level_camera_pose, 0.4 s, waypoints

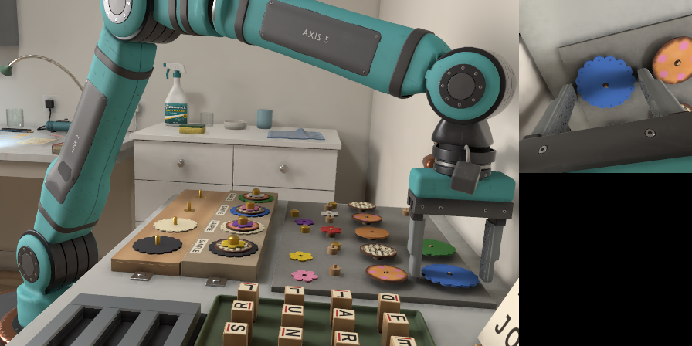R 245 236 588, 1 100 0, -99 1 11, 75. Camera 264, 1 21 98, 100 -3 0
R561559397501600500401501511075

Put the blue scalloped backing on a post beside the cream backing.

R561559397500600500401500511063
